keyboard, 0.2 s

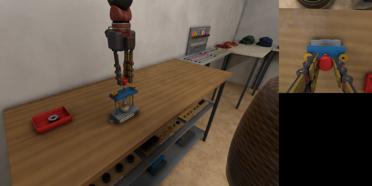R -63 223 516, 0 100 0, -68 0 -73, 31. Camera 409, 1 49 87, 100 -1 0

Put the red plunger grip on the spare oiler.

> f3 x11
